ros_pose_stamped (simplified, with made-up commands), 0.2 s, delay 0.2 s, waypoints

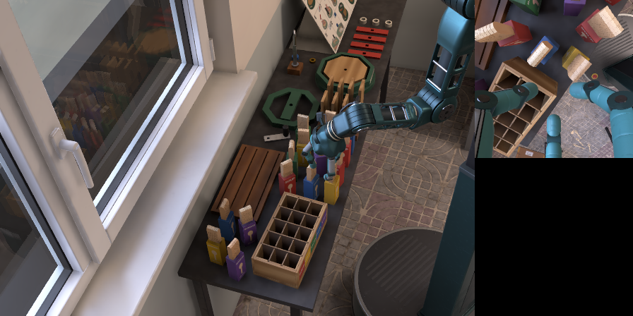R 229 321 195, 9 3 -100, -87 -49 -9, 45, tips 0 -31 152, 27 15 152, -26 15 153. Base. Camera -586 1179 1527, 56 -39 -73, -64 -76 -9
pose: {position: {x: 0.2291, y: 0.3213, z: 0.1955}, orientation: {x: -0.863, y: 0.503, z: -0.030, w: 0.036}}
gripper: {position: 0.0447}
thumb: {thumb_x: 0.0000, thumb_y: -0.0307, thumb_z: 0.1524}
index: {index_x: 0.0265, index_y: 0.0153, index_z: 0.1524}
middle: {middle_x: -0.0264, middle_y: 0.0153, middle_z: 0.1526}
base: {forward: 0.0000, left: 0.0000, turn_left: 0.000}

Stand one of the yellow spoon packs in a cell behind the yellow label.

pose: {position: {x: 0.2319, y: 0.2741, z: 0.1840}, orientation: {x: -0.840, y: 0.540, z: -0.028, w: 0.039}}
gripper: {position: 0.0449}
thumb: {thumb_x: 0.0000, thumb_y: -0.0312, thumb_z: 0.1525}
index: {index_x: 0.0264, index_y: 0.0159, index_z: 0.1523}
middle: {middle_x: -0.0263, middle_y: 0.0158, middle_z: 0.1526}
base: {forward: 0.0001, left: 0.0000, turn_left: -0.001}
